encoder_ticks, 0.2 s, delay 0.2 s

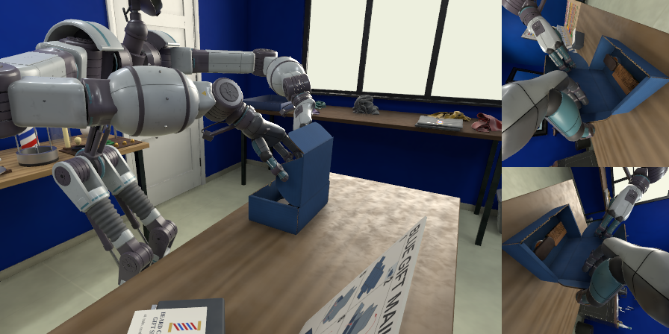R joints 103 68 -84 123 48 -42 -15, 725 -249 180, 63 -25 -74, 35 94 -3, 47, tips 21 23 154, 30 91 155, 6 90 154. L joints 117 40 -100 105 74 -29 -42, 790 -18 180, 67 -9 -73, 17 98 3, 49, tips 21 -22 153, 30 -92 155, 6 -92 154. Torso joints 440. Base. Camera 853 -1024 461, -27 90 -33, 96 29 1
3215,2824,1094,3443,2600,1567,1879,47,21,23,154,30,91,155,6,90,154,3377,2505,916,3242,2892,1721,1570,49,21,-22,153,30,-92,155,6,-92,154,440,0,0,2048

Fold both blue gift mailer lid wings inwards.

3195,2736,1129,3470,2473,1343,2132,47,22,24,153,30,90,155,5,93,154,3282,2458,1045,3297,2622,1498,1907,43,22,-28,153,30,-87,155,5,-90,154,440,0,0,2048
